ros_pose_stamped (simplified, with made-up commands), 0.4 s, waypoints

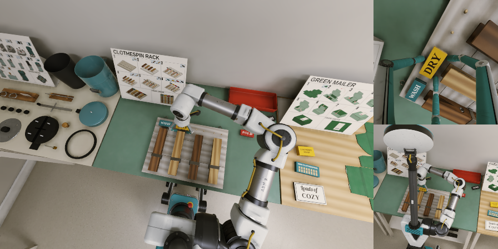R 548 86 854, 4 4 -100, -100 -1 -4, 62, tips 0 -37 199, 33 18 199, -32 19 200. Base. Camera 280 8 1635, 35 7 -93, 18 -98 0
pose: {position: {x: 0.5476, y: 0.0860, z: 0.8536}, orientation: {x: -0.709, y: 0.704, z: -0.002, w: 0.029}}
gripper: {position: 0.0618}
thumb: {thumb_x: 0.0000, thumb_y: -0.0374, thumb_z: 0.1994}
index: {index_x: 0.0327, index_y: 0.0184, index_z: 0.1993}
middle: {middle_x: -0.0319, middle_y: 0.0187, middle_z: 0.1995}
base: {forward: 0.0000, left: 0.0000, turn_left: 0.000}

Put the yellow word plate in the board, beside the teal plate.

pose: {position: {x: 0.5505, y: 0.0844, z: 0.8713}, orientation: {x: -0.710, y: 0.704, z: -0.001, w: 0.027}}
gripper: {position: 0.0666}
thumb: {thumb_x: 0.0000, thumb_y: -0.0371, thumb_z: 0.1994}
index: {index_x: 0.0373, index_y: 0.0208, index_z: 0.2010}
middle: {middle_x: -0.0321, middle_y: 0.0186, middle_z: 0.1990}
